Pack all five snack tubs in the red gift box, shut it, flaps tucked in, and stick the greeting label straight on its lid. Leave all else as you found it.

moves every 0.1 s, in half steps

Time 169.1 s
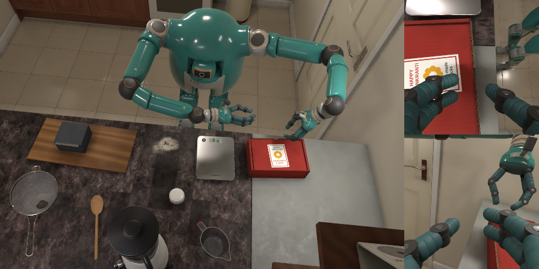C558 R566788461598511514516476404031t500475646i512523647m488523647e437768475 L608788443450587504509500600035t500527646i512475646m488474647e652747513

R468468521e467462508 L545452552
R470468519e469460509 L535462542
R483480512 L519480521502500500500
R495494503 L505494505
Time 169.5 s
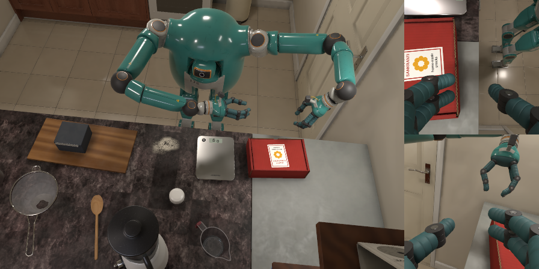C558 R560782465599511513515476404040t500471646i512528647m488528647e431761477 L616779452450587504509500600039t500529645i512472647m488472647e653741522

hold
hold
hold
hold
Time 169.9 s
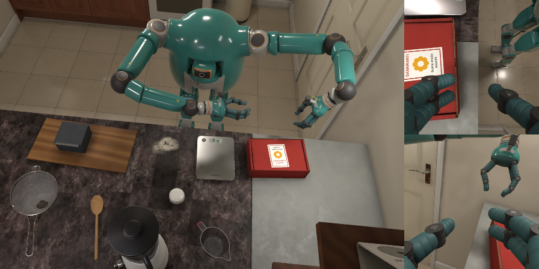C558 R560782465598511513516476404040t500471646i512528647m488528647e431762477 L616779452450587505509500600040t500529645i512472647m488472647e653742522

hold
hold
hold
hold
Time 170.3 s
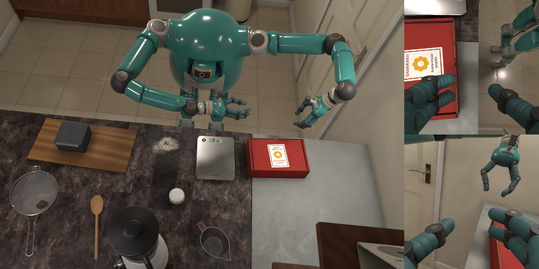C558 R560782465598511513516476404040t500471646i512528647m488528647e431762477 L616779452450587505509500600040t500529645i512472647m488472647e653742522

hold
hold
hold
hold
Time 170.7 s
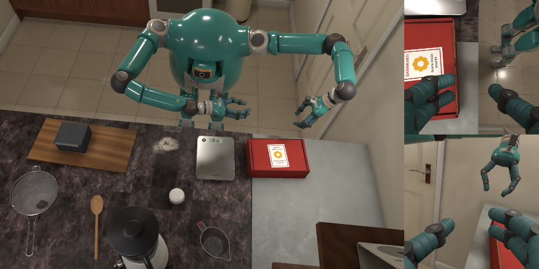C558 R560782465598511513516476404040t500471646i512528647m488528647e431762477 L616779452450587505509500600040t500529645i512472647m488472647e653742522

done
